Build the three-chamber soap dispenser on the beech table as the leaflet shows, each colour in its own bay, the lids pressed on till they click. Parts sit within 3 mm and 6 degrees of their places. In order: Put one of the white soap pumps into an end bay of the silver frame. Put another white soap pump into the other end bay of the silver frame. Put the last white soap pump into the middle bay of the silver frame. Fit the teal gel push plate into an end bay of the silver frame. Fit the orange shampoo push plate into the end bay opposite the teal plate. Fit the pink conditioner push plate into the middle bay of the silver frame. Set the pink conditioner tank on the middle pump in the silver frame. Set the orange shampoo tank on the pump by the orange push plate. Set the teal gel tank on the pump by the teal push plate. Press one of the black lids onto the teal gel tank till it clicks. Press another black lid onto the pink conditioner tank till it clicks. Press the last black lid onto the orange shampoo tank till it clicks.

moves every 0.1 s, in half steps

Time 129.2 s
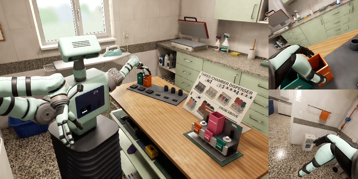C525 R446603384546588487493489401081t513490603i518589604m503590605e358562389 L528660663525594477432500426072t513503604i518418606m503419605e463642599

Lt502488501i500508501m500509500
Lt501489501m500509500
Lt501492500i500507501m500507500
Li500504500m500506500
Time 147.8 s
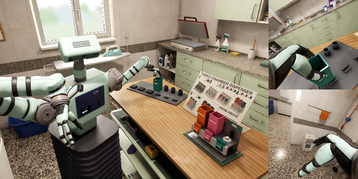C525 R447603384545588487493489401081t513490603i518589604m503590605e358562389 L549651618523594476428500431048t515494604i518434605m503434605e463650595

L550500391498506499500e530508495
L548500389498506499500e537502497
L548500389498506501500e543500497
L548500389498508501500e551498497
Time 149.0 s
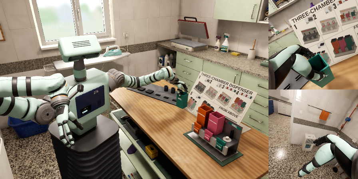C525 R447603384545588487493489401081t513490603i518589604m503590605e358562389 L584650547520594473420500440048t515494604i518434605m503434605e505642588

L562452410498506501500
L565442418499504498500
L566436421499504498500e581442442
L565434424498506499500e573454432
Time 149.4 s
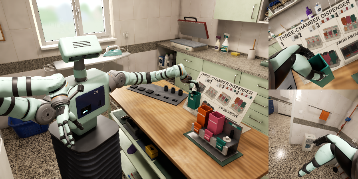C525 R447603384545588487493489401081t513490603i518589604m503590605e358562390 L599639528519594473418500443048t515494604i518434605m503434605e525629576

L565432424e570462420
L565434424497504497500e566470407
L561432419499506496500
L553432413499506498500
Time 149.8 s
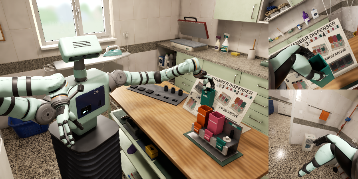C525 R447603384545588487493489401081t513490603i518589604m503590605e358562390 L612627513518594472417499445048t515495604i518434605m503434605e539621556

L539432409499506498500
L527430404499506496500
L513430400
L502432397498504499500
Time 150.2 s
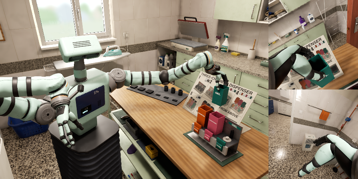C525 R447603384545588487493489401081t513490603i518589604m503590605e358562390 L620613493517594471415500448048t515495604i518434605m503434605e546611532

L493434395499506498500
L485436396499506498500
L481438397499506498500
L481444395
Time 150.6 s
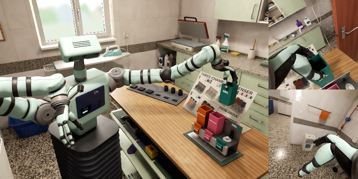C525 R447603383545588487493489401081t513490603i518589604m503590605e358562390 L619598467516594471413500451048t515495604i518434605m503434605e545598511

L481470397498504499500
L482502405499506498500
L486548433499504498500
L491590465
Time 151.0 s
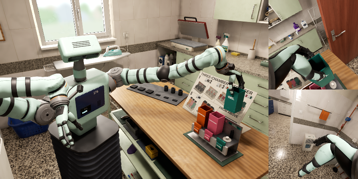C525 R446603383546588487493489401081t513490603i518589604m503590605e358562390 L615599447516594470412500453048t515495604i518434605m503434605e540593496

L498610488
L501612502
L497594505
L497568503e504540520
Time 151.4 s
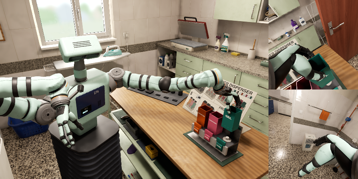C525 R447603384545588487493489401081t513490603i518589604m503590605e357562389 L616623445516594470411500454048t515495604i518434605m503434605e543611501

L496534501
hold
L496498501
hold
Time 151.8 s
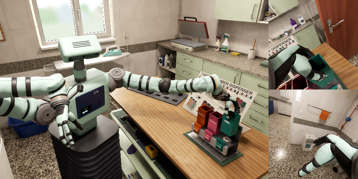C525 R447603383545588487493489401081t513490603i518589604m503590605e357562389 L615628445516594470411500454048t515495604i518434605m503434605e543613503

hold
hold
L497496503
L495496506
hold
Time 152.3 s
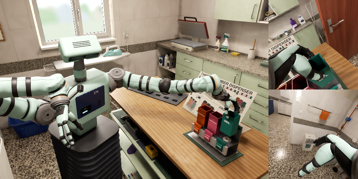C525 R447603383545588487493489401081t513490603i518589604m503590605e358562389 L615628446516594470411500454048t515495604i518434605m503434605e543614503

hold
hold
L502500506500504500500
L504502507502508499500
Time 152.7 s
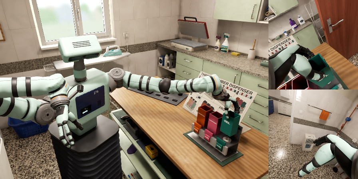C525 R447603383545588487493489401081t513490603i518589604m503590605e358562389 L616629446515594470410500456048t515495604i518434605m503434605e543614504

L504502505502506499500
L501502504
L497504503
L496508501
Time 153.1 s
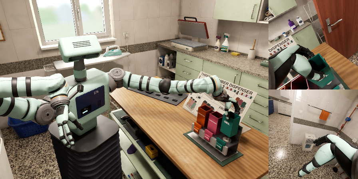C525 R447603383545588487493489401081t513490603i518589604m503590605e357562389 L616631446515594470410501457048t515495604i518434605m503434605e543615505

L499510502
L497512503
L497506503
hold
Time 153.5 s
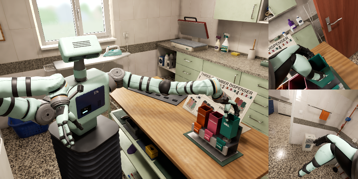C525 R447603383545588487493489401081t513490603i518589604m503590605e358562389 L616633446515594470410501457048t515495604i518434605m503434605e543616505

hold
hold
L496512501
L498528501
L499532502
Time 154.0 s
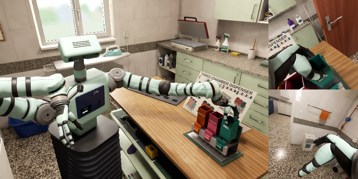C525 R447603383545588487493489401081t513490603i518589604m503590605e358562389 L616638446515594470410500457048t515495604i518434605m503434605e543618505

L497530503
L497516503
hold
hold
L498498501
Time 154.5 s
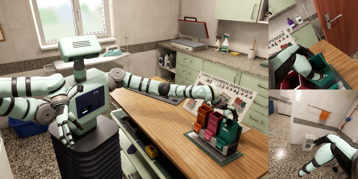C525 R447603383545588487493489401081t513490603i518589604m503590605e357562389 L616641447515594470410501457048t515495604i518434605m503434605e543621506

hold
Lt498506500i500493500m500493500
Lt498508500i500491500m500492501
Lt498509500i499491500m500491501
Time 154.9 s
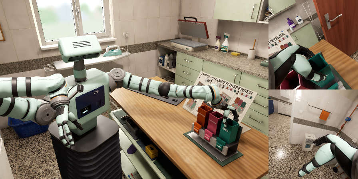C525 R447603383545588487493489401081t513490603i518589604m503590605e358562389 L616641446515594470410500457059t514500605i518427606m503429606e543621506

Lt499504499i500492499m500492500
Lt500499500i500497500
Lt500497500
Lt500497500i500501500m501492500
hold
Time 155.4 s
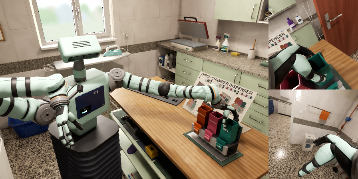C525 R446603383546588487493489401081t513490603i518589604m503590605e357562389 L616641446515594470410500457062t514500604i518423605m503428605e543621506

Li500501500
Lm501492500
Lm500492500
Lm499492500
Lm498492500
L501494504t499501500i500497500m499497500
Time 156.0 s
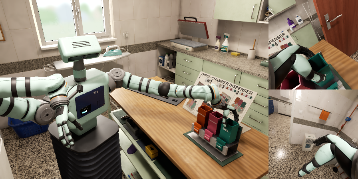C525 R446603383546588487493489401081t513490603i518589604m503590605e358562389 L616641446515594470410501457063t514499604i518424605m504424605e543621506

L502466508t499504500i500495500m499494500
L500438515m500494500
L493440546500498500500m500497500
L490456583500494500500m501500500e512504567
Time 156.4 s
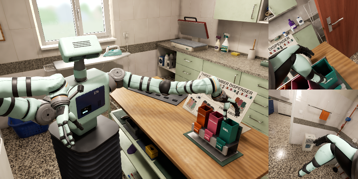C525 R447603383545588487493489401081t513490603i518589604m503590605e358562389 L616631451515594470410501457072t513503604i518419605m503417605e544618509

L488476606498494501500m500501500
L487490617498494501500
L484500620501492502500
L479508615502492501500
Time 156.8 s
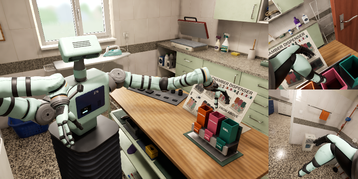C525 R447603384545588487493489401081t513490603i518589604m503590605e357562389 L613628475517594470412501452072t513503604i518419605m503418605e545622530

L469516612501492502500
L465522611501492502500
L462526610501492502500
L458526609501492502500
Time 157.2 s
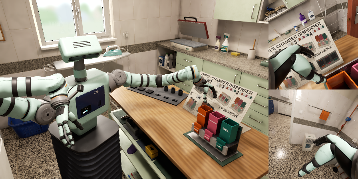C525 R447603384545588487493489401081t513490603i518589604m503590605e358562389 L606633499519594471415501447072t513503604i518419605m503418605e539626554

L455528608501492502500
L454528604501494502500
L454528602501494502500
L452528603503492503500e430522573
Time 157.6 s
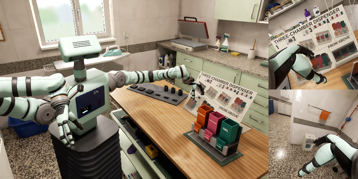C525 R447603384545588487493489401081t513490603i518589604m503590605e358562389 L597640522520594471418501443072t513503604i518419605m503418605e525626577

L450528603503492503500e428538560
L450528603501492502500e420548554
L450528603500492500500e417550544
L448528604502492501500e415548536
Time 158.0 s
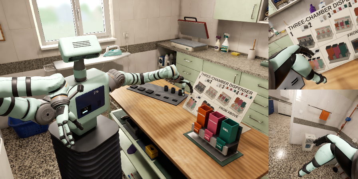C525 R447603384545588487493489401081t513490603i518589604m503590605e358562389 L587646545522594472421500439072t513503604i518419605m503418605e508637588

L445528602502492501500
L442526599501492502500
L438526598501492502500
L438524598502492499500
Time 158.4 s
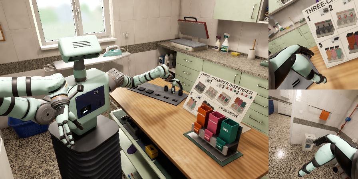C525 R447603384545588487493489401081t513490603i518589604m503590605e358562389 L574653567522594474424500435072t513503604i518419605m503418605e488646594

L435524597502494499500
L432524594501494502500e409530496
L432524592501492502500
L432524592502492499500
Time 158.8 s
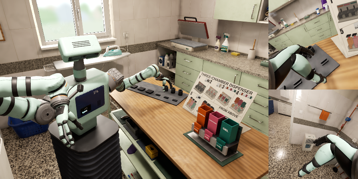C525 R447603384545588487493489401081t513490603i518589604m503590605e358562389 L560658588524594475428500431072t513503604i518419605m503418605e468652593

L431524590502494499500
L431522590500494500500e432512483
L431522590501492502500e440510483
L433524589501492502500e447504485
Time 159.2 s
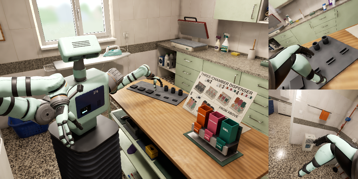C525 R446603384545588487493489401081t513490603i518589604m503590605e358562389 L545664608525594476431500428072t513503604i518419605m503418605e452655590

L433524589500494500500e454502485
L434522587502494499500e462500486
L446518571502494499500e474500491
L461512552e484498496
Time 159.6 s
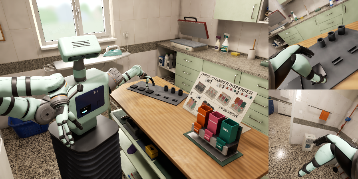C525 R446603384546588487493489401081t513490603i518589604m503590605e358562389 L531669627526594477434500425072t513503604i518419605m503418605e443655587

L479504527501496502500e491498499
L494498508
hold
L501498498
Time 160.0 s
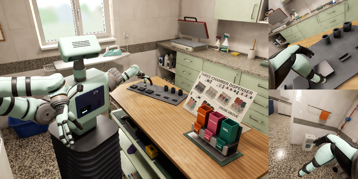C525 R446603384546588487493489401081t513490603i518589604m503590605e358562389 L528670631526594478435500424072t513503604i518419605m503418605e442654587

hold
hold
L501498498
L503498495
hold
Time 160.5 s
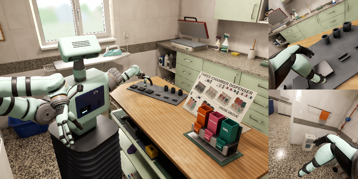C525 R446603384546588487493489401081t513490603i518589604m503590605e358562389 L528670630526594478435500424072t513503604i518419605m503418605e442655587

hold
hold
L503520497
L506542494
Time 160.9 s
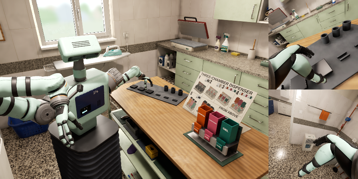C525 R446603384546588487493489401081t513490603i518589604m503590605e358562389 L529674630526594478435500424072t513503604i518419605m503418605e443656586

L508546491
L508540491
L505524496502502499500
hold
